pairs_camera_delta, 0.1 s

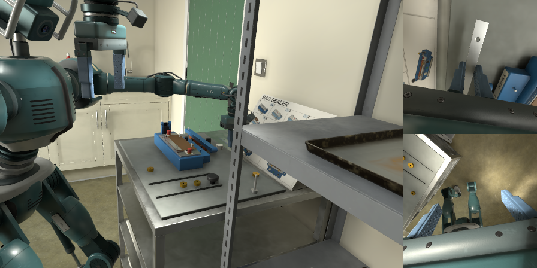R -195 -95 566, -5 95 31, -20 30 -93, 110. L 130 41 1149, -5 95 32, -92 8 -39, 17. Base. Camera 481, 5 -95 -31

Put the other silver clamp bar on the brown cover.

R: position x=+0 y=+0 z=+0 | L: position x=-39 y=-25 z=-5 rotation rx=+0.0 ry=-0.5 rz=-0.1 grip=-17 | base forward=+0 left=+0 turn_left=+0.0
